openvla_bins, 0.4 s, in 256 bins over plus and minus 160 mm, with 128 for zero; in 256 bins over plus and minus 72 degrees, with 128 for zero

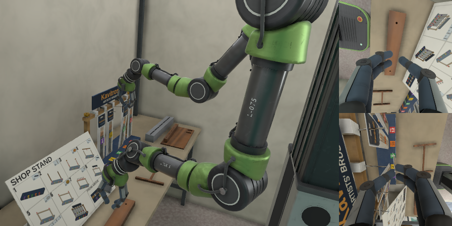R -225 -42 1336, -9 86 50, 96 21 -18, 0, tips 0 -8 145, 12 7 146, -12 7 147. L -204 311 903, -20 90 38, -96 -26 11, 13, tips 0 16 145, 12 -14 147, -12 -14 147. Base. Camera 794, 10 -93 -36

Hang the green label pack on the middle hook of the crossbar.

120 127 132 129 128 128 0 128 128 128 128 128 128 128 128 128 128 128 128 128 128 128 27 128 128 128 128 128 128 128 128 128 128 128 128
